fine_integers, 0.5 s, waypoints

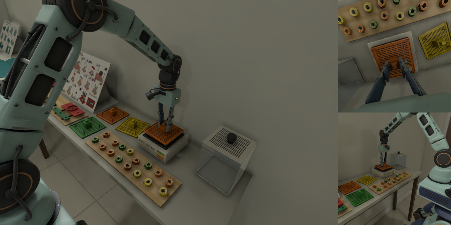R 559 10 920, 0 0 -100, 1 100 0, 29. Base. Camera 43 -376 1401, 69 49 -54, 62 -78 8
55902,950,92008,166,31412,21,2889,0,0,0

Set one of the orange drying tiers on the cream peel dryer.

55881,900,90616,151,31413,8,2130,-12,4,-1
